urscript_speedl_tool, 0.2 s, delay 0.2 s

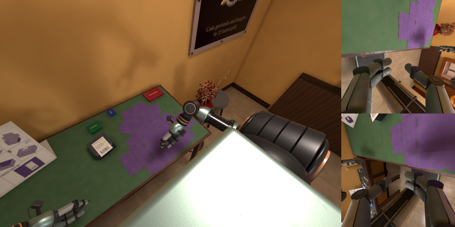R -26 614 279, -52 74 -42, 58 67 47, 28, tips 0 -23 145, 12 22 147, -12 22 147. L -339 615 24, 52 74 42, 57 -67 47, 28, tips 0 23 146, 12 -22 147, -12 -22 147. Base. Head -39 52. Camera 818, 0 79 62, 100 0 0

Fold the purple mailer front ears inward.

speedl(in_tool([0.002, 0.000, 0.000, 0.00, 0.00, 0.00]), a=5) # right
rq_move(198) # right
set_thumb([0.000, 0.000, 0.000]) # right
set_index([0.000, 0.000, 0.000]) # right
set_middle([0.000, 0.000, 0.000]) # right
speedl(in_tool([0.002, -0.001, 0.000, 0.00, 0.00, 0.00]), a=5) # left
rq_move(198) # left
set_thumb([0.000, 0.000, 0.000]) # left
set_index([0.000, 0.000, 0.000]) # left
set_middle([0.000, 0.000, 0.000]) # left
set_base([-0.030, -0.251, -0.11])
set_head([0.00, 0.00])
